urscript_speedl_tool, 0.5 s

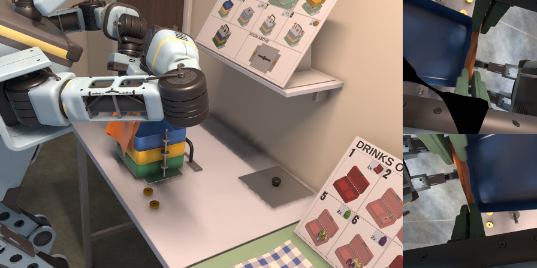R -140 488 1018, -29 96 -7, 82 28 50, 3. L -186 486 1092, -2 89 -45, -82 -28 -51, 7. Base. Camera 711, 4 48 88, 100 -9 0

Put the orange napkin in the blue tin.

speedl(in_tool([-0.003, 0.134, 0.036, -0.33, 0.01, -0.04]), a=5) # right
rq_move(242) # right
speedl(in_tool([-0.015, -0.134, 0.034, 0.31, 0.00, 0.13]), a=5) # left
rq_move(242) # left
set_base([0.000, 0.000, 0.000])
